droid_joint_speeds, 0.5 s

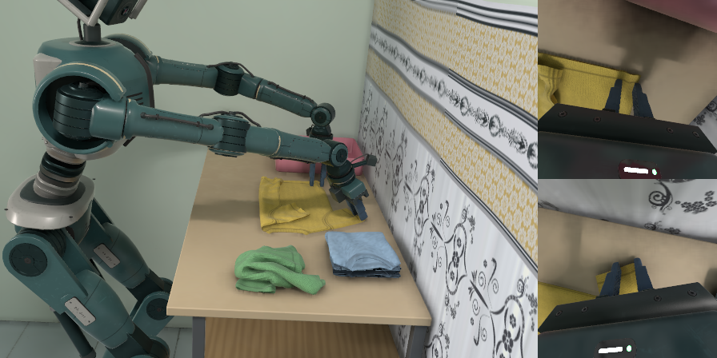R joints 79 -12 -109 20 -84 44 12, 697 30 17, 47 20 -86, 40 -92 0, 24. L joints 82 25 -100 47 94 -76 -69, 613 250 14, 0 0 -100, 100 -1 0, 20. Torso joints 341. Base. Camera 337 -1340 646, 8 93 -37, 100 -6 6

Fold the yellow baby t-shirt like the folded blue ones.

[0.02, 0.04, -0.02, 0.09, -0.02, -0.01, 0.06, 0.91, 0.02, 0.04, -0.03, 0.09, 0.01, 0.01, 0.04, 0.92, -0.004, 0.000, 0.000, 0.000]
